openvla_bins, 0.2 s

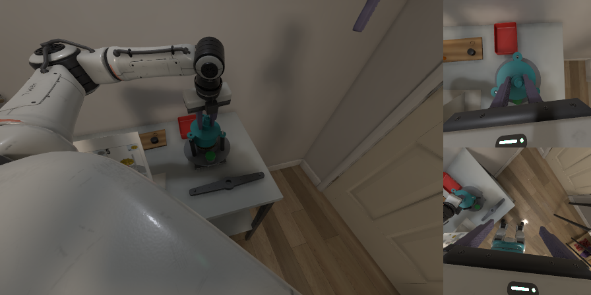R 237 -133 160, 0 67 74, 82 43 -38, 128. L -58 -88 548, -13 38 92, 92 -29 25, 35. Base. Head 35 48. Camera 1365, 0 -67 -74

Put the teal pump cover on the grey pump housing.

128 128 128 128 128 128 255 128 128 128 128 128 128 43 128 128 128 128 128
